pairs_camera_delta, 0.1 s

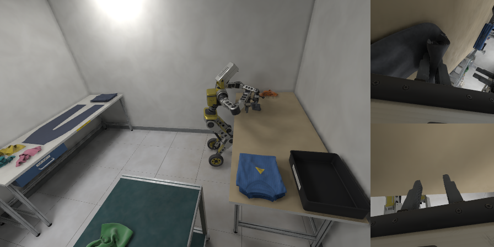R 668 -139 1886, 13 83 54, -9 55 -83, 42. L 875 -212 2130, -15 94 -30, -28 -34 -90, 11. Base. Camera 1913, -13 -83 -54

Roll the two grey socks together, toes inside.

L: position x=-2 y=-4 z=-7 grip=+35 | base forward=+0 left=+0 turn_left=+0.0
